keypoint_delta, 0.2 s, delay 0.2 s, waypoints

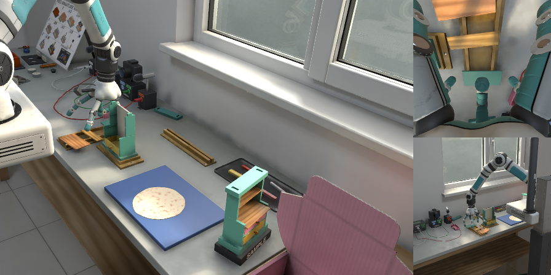R -316 641 1274, -8 99 -7, 22 8 97, 125, tips 0 -120 127, 111 -36 130, 41 56 147, 13 -17 94, -66 -22 147. Base. Camera 1461, 3 47 88, 100 -7 0

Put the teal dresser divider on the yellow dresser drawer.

R500505500502500496500500505t500498498i500500500m500500500r500500500l499500500 B501500500
